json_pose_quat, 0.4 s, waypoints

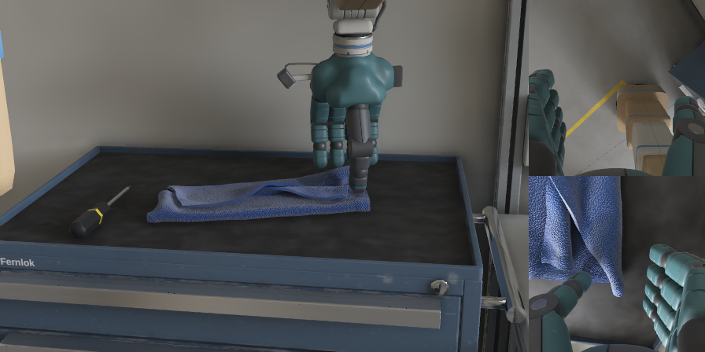R 289 -798 39, 4 -4 -100, 87 -50 6, 79, tips 0 -50 184, 43 54 187, 14 54 187, -14 54 187, -43 54 187. L 652 241 98, 0 0 -100, 0 -100 0, 156, tips 0 97 180, 43 -93 183, 14 -93 183, -14 -93 183, -43 -93 183. Camera -586 -41 407, 79 -53 -32, -57 -82 -3
{"right": {"position": [0.289, -0.798, 0.039], "rotation": [0.028, 0.865, 0.500, 0.008], "gripper": 0.079, "thumb": [0.000, -0.050, 0.184], "index": [0.043, 0.054, 0.187], "middle": [0.014, 0.054, 0.187], "ring": [-0.014, 0.054, 0.187], "little": [-0.043, 0.054, 0.187]}, "left": {"position": [0.652, 0.241, 0.098], "rotation": [0.001, -1.000, 0.000, 0.001], "gripper": 0.156, "thumb": [0.000, 0.097, 0.180], "index": [0.043, -0.093, 0.183], "middle": [0.014, -0.093, 0.183], "ring": [-0.014, -0.093, 0.183], "little": [-0.043, -0.093, 0.183]}}

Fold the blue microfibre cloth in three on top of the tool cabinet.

{"right": {"position": [0.274, -0.783, 0.069], "rotation": [0.027, 0.865, 0.500, 0.007], "gripper": 0.121, "thumb": [0.000, -0.075, 0.180], "index": [0.043, 0.071, 0.184], "middle": [0.014, 0.071, 0.184], "ring": [-0.014, 0.071, 0.184], "little": [-0.043, 0.071, 0.184]}}
